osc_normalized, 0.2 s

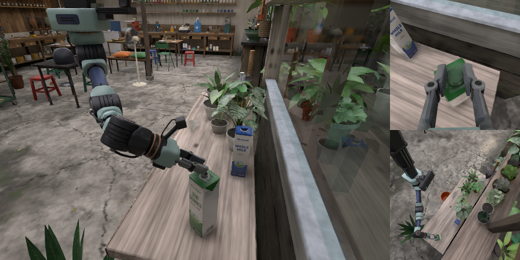R 588 -403 1076, 77 35 -54, 41 -91 0, 26. Base. Camera 676 -869 1449, -19 86 -48, 98 22 1

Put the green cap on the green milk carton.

[0.005, 0.002, -0.043, 0.049, -0.104, 0.002, 0.66, 0.000, 0.000, 0.000]
